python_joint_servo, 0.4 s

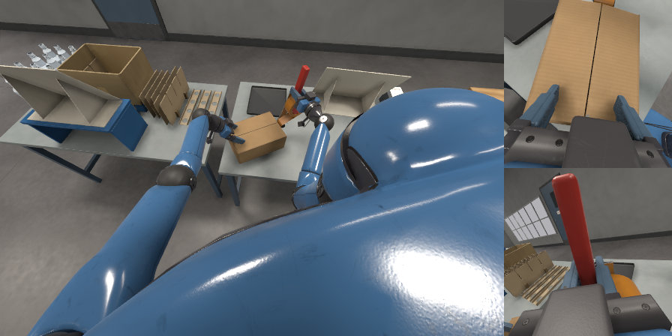R joints 49 11 99 69 -46 -53, 576 -553 279, 99 -11 -1, -11 -99 -13, 26. L joints -31 54 30 39 -69 -75, 600 -251 126, -7 -64 -76, -99 11 0, 93. Torso joints 650. Base. Head -30 62. Camera 84 -33 797, 41 -24 -88, -50 -86 0
right.servo_j([0.848, 0.192, 1.734, 1.196, -0.805, -0.932])
right.gripper.move(0.026)
left.servo_j([-0.542, 0.939, 0.516, 0.680, -1.205, -1.308])
left.gripper.move(0.093)
torso.move(0.650)
base.move(0.000, 0.000, 0.000)
head.move(-0.527, 1.080)

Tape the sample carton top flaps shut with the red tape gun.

right.servo_j([0.792, 0.161, 1.842, 1.093, -0.794, -0.963])
right.gripper.move(0.000)
left.servo_j([-0.542, 0.948, 0.482, 0.677, -1.190, -1.316])
left.gripper.move(0.094)
